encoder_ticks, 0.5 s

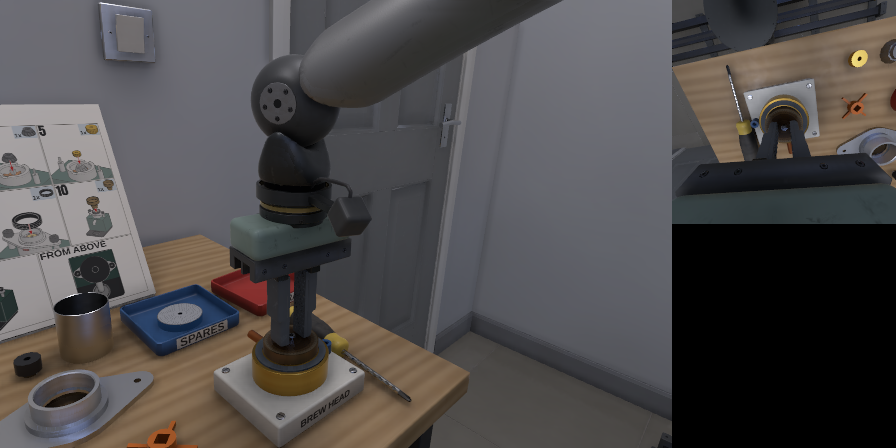R joints -17 10 6 112 -2 58 -149, 435 168 78, 0 0 -100, 10 99 0, 17. Torso joints 362. Camera 134 433 323, 65 -70 -31, -72 -69 5
1850,2164,2121,3321,2029,2709,348,17,362

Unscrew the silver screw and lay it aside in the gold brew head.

1805,2163,2069,3323,2045,2706,618,16,362
